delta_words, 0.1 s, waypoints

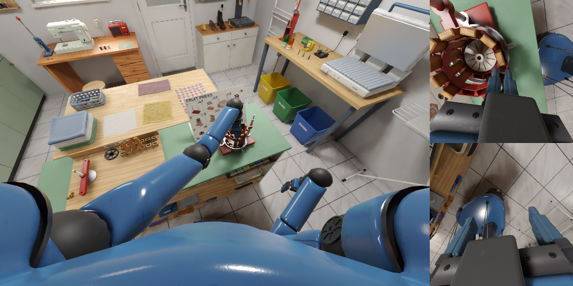R 402 754 195, 0 100 0, 94 0 -35, 94. L 132 683 515, 18 98 -2, -10 0 -99, 9. Base. Camera 1704, 0 83 56, 100 0 0

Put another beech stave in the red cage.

R right 0 ccw 1 L up 1 tipaway 1 open 10 B500500500
